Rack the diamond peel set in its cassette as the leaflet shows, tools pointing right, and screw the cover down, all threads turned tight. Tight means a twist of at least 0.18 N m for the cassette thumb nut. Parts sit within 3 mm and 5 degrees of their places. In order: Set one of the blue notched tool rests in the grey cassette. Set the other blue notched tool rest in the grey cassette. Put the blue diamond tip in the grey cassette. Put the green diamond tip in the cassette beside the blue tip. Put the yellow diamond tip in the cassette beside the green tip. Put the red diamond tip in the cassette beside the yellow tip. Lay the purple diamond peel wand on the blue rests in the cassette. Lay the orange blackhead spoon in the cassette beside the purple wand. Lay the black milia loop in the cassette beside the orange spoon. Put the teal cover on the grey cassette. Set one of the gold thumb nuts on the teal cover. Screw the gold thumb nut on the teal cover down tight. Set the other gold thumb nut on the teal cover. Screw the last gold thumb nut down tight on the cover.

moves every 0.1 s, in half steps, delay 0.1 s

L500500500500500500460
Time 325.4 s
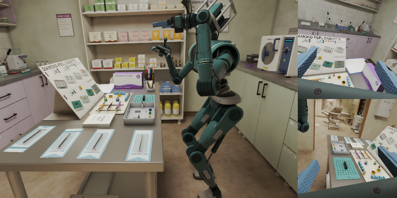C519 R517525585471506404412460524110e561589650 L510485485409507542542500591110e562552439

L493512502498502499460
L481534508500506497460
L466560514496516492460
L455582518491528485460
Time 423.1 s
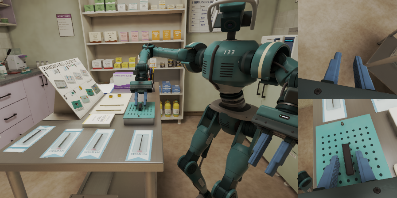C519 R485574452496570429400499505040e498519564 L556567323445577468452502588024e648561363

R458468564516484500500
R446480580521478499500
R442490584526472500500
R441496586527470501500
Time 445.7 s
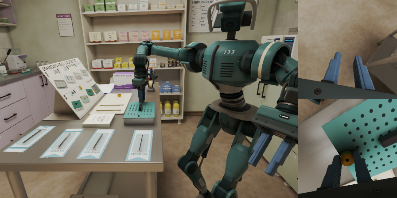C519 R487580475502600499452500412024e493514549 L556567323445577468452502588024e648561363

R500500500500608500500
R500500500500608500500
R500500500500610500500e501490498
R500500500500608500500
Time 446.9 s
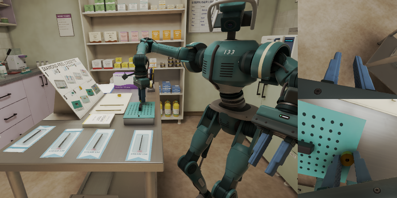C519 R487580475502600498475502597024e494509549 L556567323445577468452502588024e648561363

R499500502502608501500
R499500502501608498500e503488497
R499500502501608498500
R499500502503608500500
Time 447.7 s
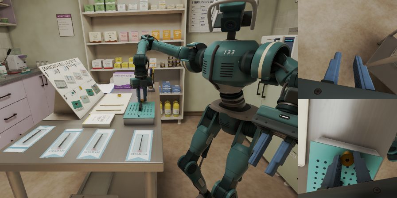C519 R487580474501600498596499528024e495505547 L556567323445577468452502588024e648561363

hold
hold
R499500502500484500510
R499500502500462500507
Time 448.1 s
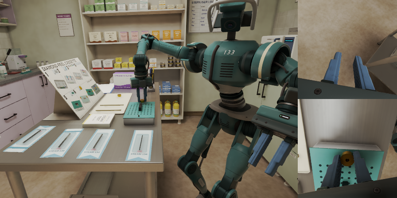C519 R487580474501600498597499525024e495505548 L556567323445577468452502588024e648561363

R499500502500432500500
R500500500500406500500
R503500500500394500500
R501500498499392502500e499506502
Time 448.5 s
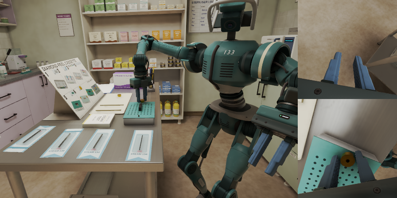C519 R487580475502600498569500572031e494508548 L556567323445577468452502588024e648561363

R500500500499394502500
R500500500500394500500
R500500500500394500500
R500500500500392500500e499504502
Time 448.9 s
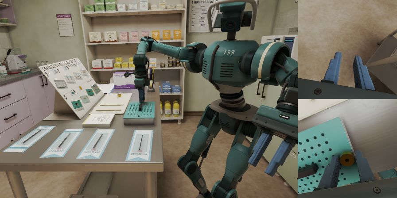C519 R487580475502600498497502600031e494510549 L556567323445577468452502588024e648561363

R500500500499392502500
R501500498499392502500
R500500500500394500500
R500500500500392500500
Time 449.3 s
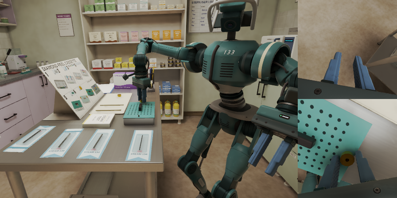C519 R487580475501600498427502568031e494511549 L556567323445577468452502588024e648561363

R500500500500392500500e499504502
R500500500500390500500
R500500500500392500500
R500502500500394500500
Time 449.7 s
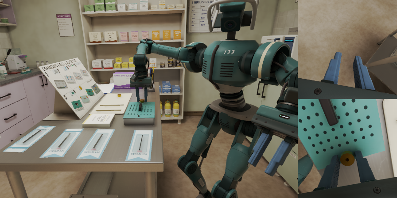C519 R487580475501600499400501495031e493513549 L556567323445577468452502588024e648561363

R500500500498392499500e500504503
R500500500498392499500
R500500500499392502500
R500500500500394500500
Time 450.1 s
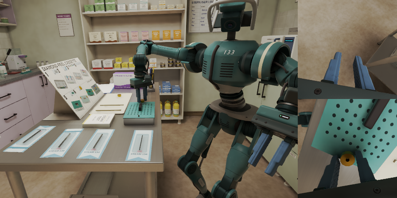C519 R487580475502600498435500424031e493515550 L556567323445577468452502588024e648561363

R500500500500394500500e498504499
R500500500500394500500
R500500500500394500500
R500500500500392500500e500502500
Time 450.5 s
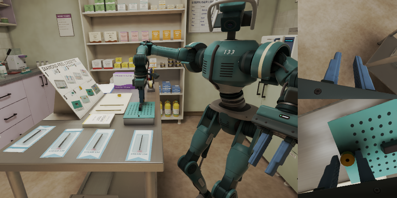C519 R487580475501600499507499400031e493516550 L556567323445577468452502588024e648561363

R500500500500392500500
R501500498500392500500
R500500500500392500500
R500500500500400500500e500500503
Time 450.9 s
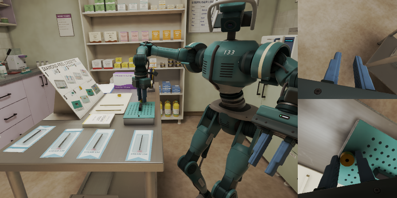C519 R487580475501600499577498436031e493517550 L556567323445577468452502588024e648561363

R500500500500438500500
R500500500500478500500
hold
hold
